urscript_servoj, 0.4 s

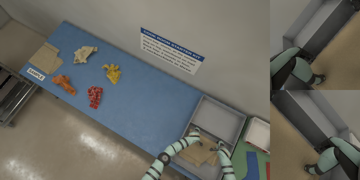R joints 85 32 -74 49 84 -67 60, 703 -149 42, -12 0 -99, 99 -2 -12, 36, tips 13 15 104, 17 63 106, 4 64 105. L joints 89 15 -73 31 86 -65 53, 706 51 42, -12 0 -99, -99 7 12, 36, tips 12 -15 104, 18 -63 105, 3 -64 105. Torso joints 220. Base. Camera 286 338 1707, 28 19 -94, 50 -86 -2
servoj([1.4774, 0.5623, -1.2828, 0.8504, 1.4726, -1.1707, 1.0422]) # right
rq_move(142) # right
set_thumb([0.013, 0.015, 0.104]) # right
set_index([0.017, 0.063, 0.106]) # right
set_middle([0.004, 0.064, 0.105]) # right
servoj([1.5596, 0.2705, -1.2760, 0.5379, 1.4980, -1.1318, 0.9218]) # left
rq_move(142) # left
set_thumb([0.012, -0.015, 0.104]) # left
set_index([0.018, -0.063, 0.105]) # left
set_middle([0.003, -0.064, 0.105]) # left
set_torso([0.220])
set_base([0.000, 0.000, 0.0000])

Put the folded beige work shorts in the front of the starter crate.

servoj([1.5010, 0.5830, -1.2700, 0.8767, 1.4680, -1.1842, 1.0562]) # right
set_index([0.017, 0.064, 0.105]) # right
servoj([1.5860, 0.2973, -1.2699, 0.5793, 1.4861, -1.1537, 0.9514]) # left
set_thumb([0.012, -0.014, 0.104]) # left
set_middle([0.003, -0.064, 0.106]) # left
set_base([0.000, 0.000, -0.0001])
